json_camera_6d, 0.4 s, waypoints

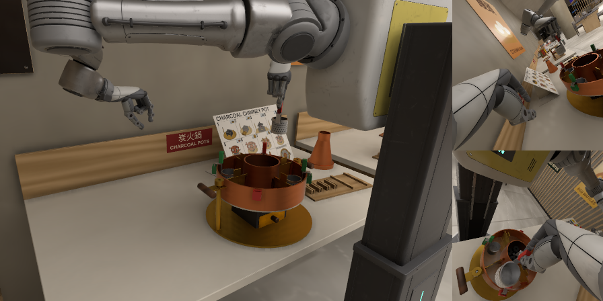R 177 -156 1046, -3 94 34, -33 31 -89, 0, tips 17 40 134, 17 63 135, 7 48 68, -11 46 60. L -250 -91 984, 25 75 61, -61 61 -51, 10, tips 15 -32 135, 17 -69 135, 7 -47 80, -11 -44 71. Base. Camera 577, 3 -94 -34
{"right": {"position": [0.177, -0.156, 1.046], "rotation": [0.944, 0.139, -0.300, -0.329, 0.315, -0.890], "gripper": 0.000, "thumb": [0.017, 0.040, 0.134], "index": [0.017, 0.063, 0.135], "middle": [0.007, 0.048, 0.068], "ring": [-0.011, 0.046, 0.060]}, "left": {"position": [-0.250, -0.091, 0.984], "rotation": [0.756, 0.244, -0.607, -0.606, 0.611, -0.509], "gripper": 0.010, "thumb": [0.015, -0.032, 0.135], "index": [0.017, -0.069, 0.135], "middle": [0.007, -0.047, 0.080], "ring": [-0.011, -0.044, 0.071]}, "base": [0.000, 0.000, 0.000]}

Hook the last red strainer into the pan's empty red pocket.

{"right": {"position": [0.177, -0.156, 1.045], "rotation": [0.944, 0.140, -0.300, -0.329, 0.315, -0.890], "gripper": 0.000, "thumb": [0.022, 0.077, 0.115], "index": [0.024, 0.027, 0.115], "middle": [0.007, 0.048, 0.068], "ring": [-0.011, 0.046, 0.060]}, "left": {"position": [-0.250, -0.091, 0.983], "rotation": [0.756, 0.246, -0.607, -0.607, 0.609, -0.510], "gripper": 0.010, "thumb": [0.016, -0.032, 0.135], "index": [0.017, -0.069, 0.135], "middle": [0.007, -0.047, 0.080], "ring": [-0.011, -0.044, 0.072]}, "base": [-0.035, 0.052, 0.001]}
